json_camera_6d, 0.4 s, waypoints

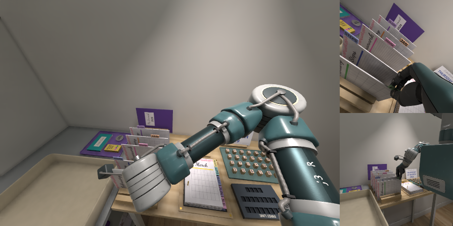R -47 227 405, 0 83 55, 11 -55 83, 0, tips 15 41 124, 24 54 125, 6 54 124, -10 41 58, -22 41 52. Base. Camera 580, 0 -84 -55
{"arm": {"position": [-0.047, 0.227, 0.405], "rotation": [-0.994, -0.064, 0.088, 0.109, -0.548, 0.829], "gripper": 0.000, "thumb": [0.015, 0.041, 0.124], "index": [0.024, 0.054, 0.125], "middle": [0.006, 0.054, 0.124], "ring": [-0.010, 0.041, 0.058], "little": [-0.022, 0.041, 0.052]}, "base": [0.000, 0.000, 0.000]}

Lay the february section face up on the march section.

{"arm": {"position": [-0.036, 0.166, 0.363], "rotation": [-0.994, -0.064, 0.087, 0.108, -0.548, 0.829], "gripper": 0.000, "thumb": [0.018, 0.063, 0.115], "index": [0.022, 0.043, 0.121], "middle": [0.006, 0.045, 0.120], "ring": [-0.011, 0.042, 0.057], "little": [-0.021, 0.041, 0.052]}, "base": [0.000, 0.000, 0.000]}
